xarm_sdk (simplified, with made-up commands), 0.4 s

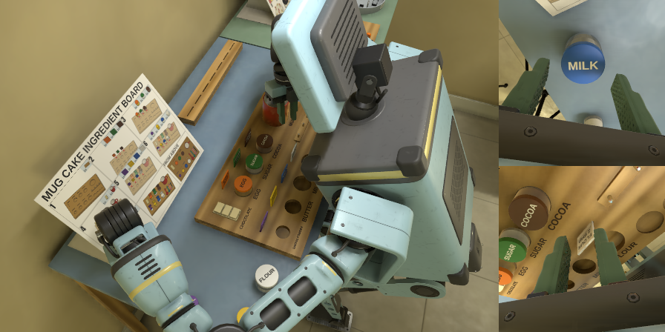R 327 -93 134, -14 16 -98, -70 -72 -2, 26. L 504 423 82, 0 0 -100, -59 -80 0, 64. Base. Camera 143 640 941, 22 -54 -81, -93 -37 -1
right.set_servo_cartesian([326.7, -92.9, 133.8, -178.9, 12.5, -43.9])
right.set_gripper_position(198)
left.set_servo_cartesian([503.9, 422.6, 81.7, -179.7, 0.1, -36.4])
left.set_gripper_position(497)
base.move(0.0, 0.0, 0.0)

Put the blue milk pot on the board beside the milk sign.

right.set_servo_cartesian([341.5, -196.2, 136.5, -179.8, 8.0, -28.5])
left.set_servo_cartesian([503.8, 422.6, 81.2, -179.7, 0.1, -36.4])
base.move(-0.3, -0.2, 0.0)
